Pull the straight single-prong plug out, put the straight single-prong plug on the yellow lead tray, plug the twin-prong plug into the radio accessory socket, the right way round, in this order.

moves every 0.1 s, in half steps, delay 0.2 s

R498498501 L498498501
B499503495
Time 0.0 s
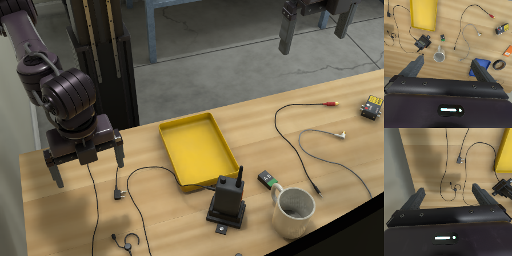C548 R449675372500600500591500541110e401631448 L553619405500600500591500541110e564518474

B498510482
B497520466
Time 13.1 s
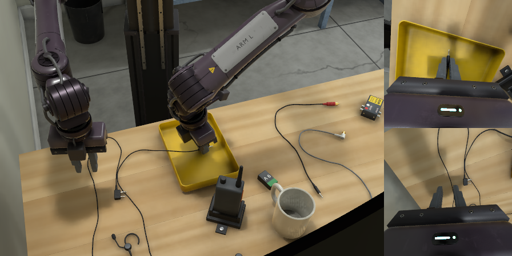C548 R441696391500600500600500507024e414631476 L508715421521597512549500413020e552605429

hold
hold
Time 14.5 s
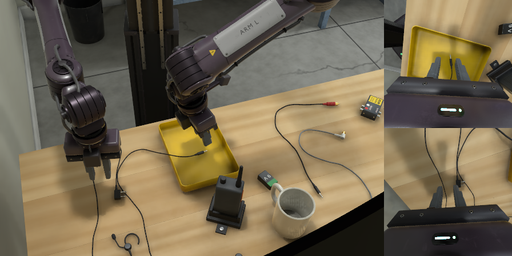C548 R451704390504600499599496511024e416631472 L507699420518598511548502412033e560594425

L477444418508514551500
L456450417506512545500
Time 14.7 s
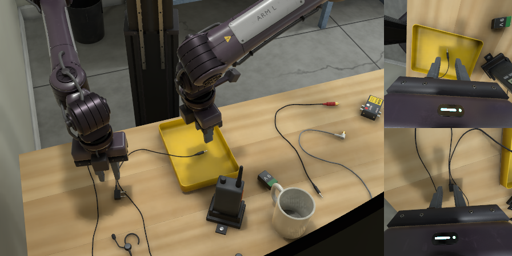C548 R454705392507600505599492512024e419631472 L507692413503599514542512410033e568589427

L441456422504508536500
L433462428501506529500
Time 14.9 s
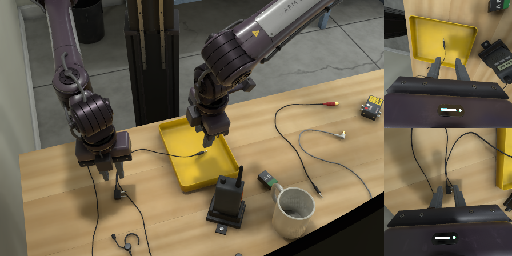C548 R455705393507600505599492512024e420631472 L505686403485597517535522409033e570586427

L436466435501506523500
L452474451500504516500
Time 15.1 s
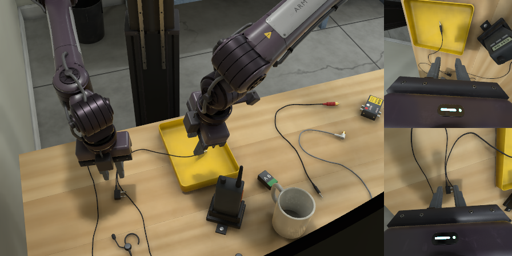C548 R455705393507600505599492512024e420631472 L500683397476595519530526408033e569586426

L471482468499502512500
L487490485498502508500
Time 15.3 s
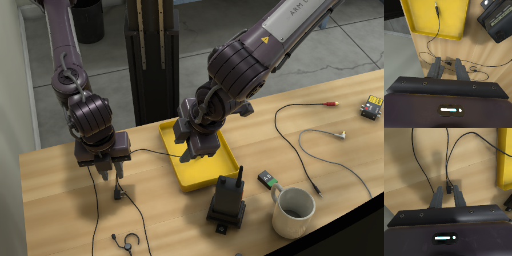C548 R454705392508600505599492512024e420631472 L491678388466592520524529408033e562586421

hold
L500498502
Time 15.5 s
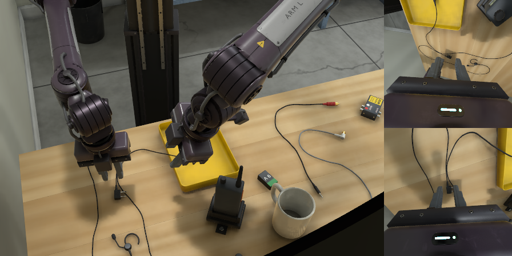C548 R454705392508600505599492512024e420631472 L489677385463591520523530407033e561586421

hold
hold
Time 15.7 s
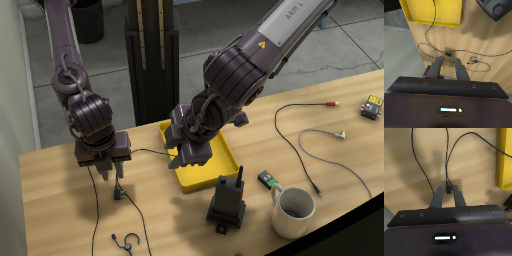C548 R455705393507600505599492512024e420631472 L489677385462590520522530407033e562586421

hold
hold
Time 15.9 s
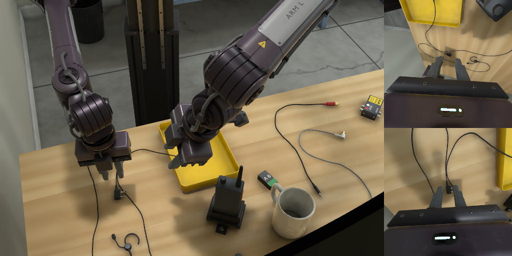C548 R455705393507600505599492512024e420631472 L489676385462590520522530407033e562586421

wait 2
R500518502500498498490
R500536502
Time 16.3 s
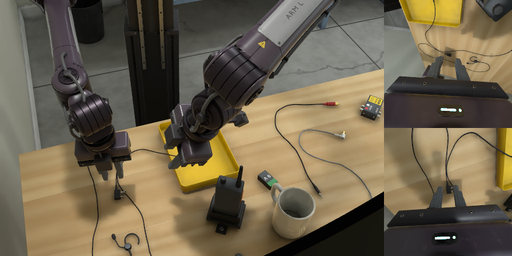C548 R455705392508600505599492512024e420631472 L489677384462590520522530407033e562586421

R500540502
R500536502500500500500
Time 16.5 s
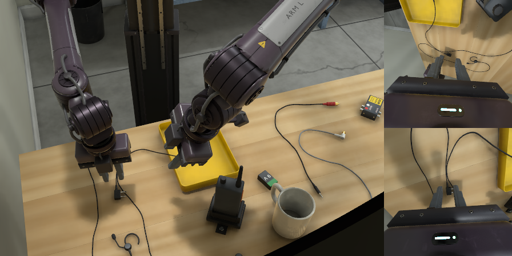C548 R455708393508599506599491513024e420631472 L489677385462591520522530407033e562586421

R500530502
R500522502
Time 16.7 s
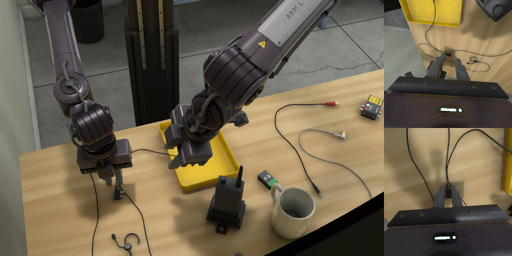C548 R455714393508599506599491513014e419631469 L489677384463591520522530407033e562586421

R500510502
hold
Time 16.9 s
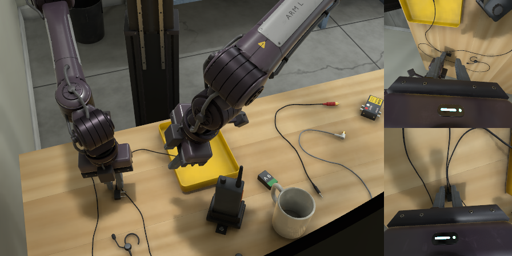C548 R455716393508599506599491513014e419631468 L489677384463591520522530407033e562586421

hold
hold
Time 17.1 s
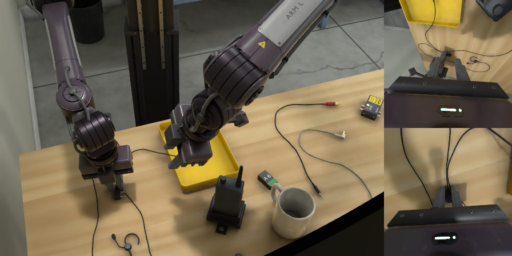C548 R455717393508599506599491513014e419631468 L489677385463591520522530407033e562586421

R498500501500500500486
hold
R500500502
hold
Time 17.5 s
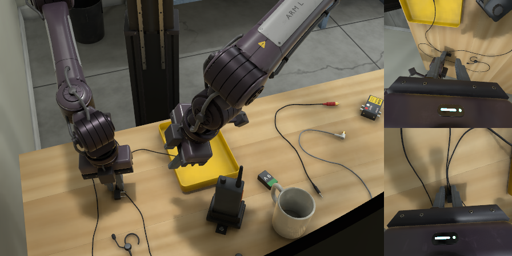C548 R455717393508599506599491513014e419631468 L489677385463591520522530407033e562586421

hold
hold
